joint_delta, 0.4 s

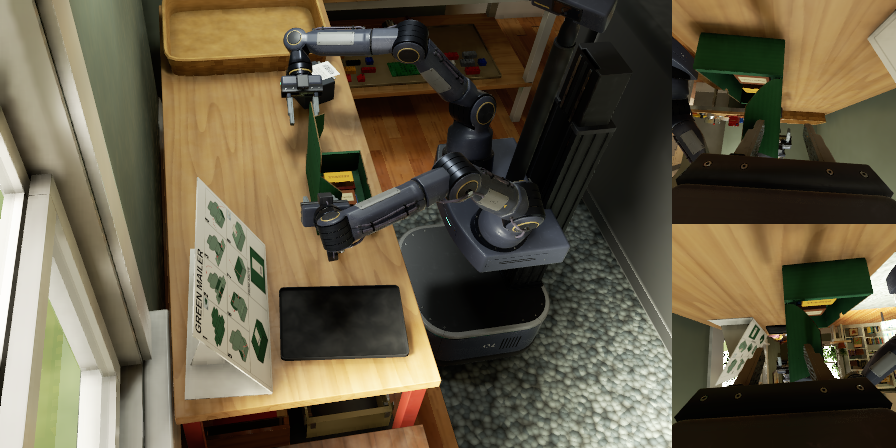R joints -19 47 -51 61 73 100 70, 591 -122 909, 4 86 -50, -100 4 -1, 55. L joints -1 47 -28 45 59 104 74, 603 177 910, -2 -87 -50, 100 -4 2, 55. Torso joints 281. Base. Camera 858 1285 2152, -17 -63 -76, -98 19 6

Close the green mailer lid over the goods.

R426477499578492443493491 L425456476617496443472491 T501 B500500500
